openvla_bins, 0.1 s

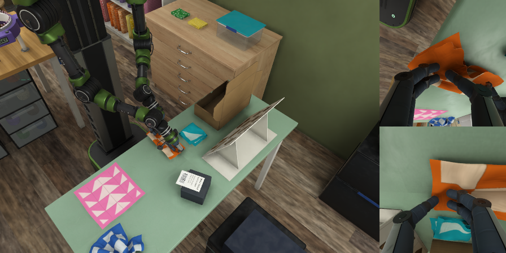R -66 118 1441, 24 56 80, -73 -44 52, 13, tips 0 -16 145, 12 15 147, -12 14 146. L -176 32 1509, 1 88 48, 96 14 -26, 9, tips 0 13 144, 12 -14 146, -12 -12 145. Base. Camera 1204, 2 -64 -77

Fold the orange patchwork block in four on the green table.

128 128 128 128 128 128 31 128 128 128 128 128 128 128 128 128 128 128 128 128 128 128 1 128 128 128 128 128 128 128 128 128 128 128 128
